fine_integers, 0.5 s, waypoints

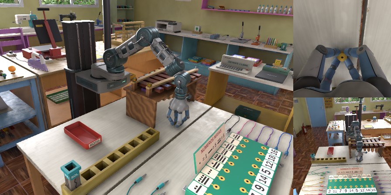R 659 37 18, 0 0 -100, 66 -75 0, 22, tips 0 -20 157, 20 0 157, 0 21 157, -21 0 157. Base. Camera 1126 -845 642, -56 71 -44, 77 64 5
65875,3692,1814,29359,11092,-36,2191,0,-1973,15660,2021,0,15687,0,2118,15680,-2066,0,15722,0,0,0

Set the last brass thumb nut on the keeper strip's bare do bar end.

65826,3824,5005,29358,11092,-33,691,0,-486,14935,-290,0,14444,0,-85,14514,311,0,14466,6,0,3
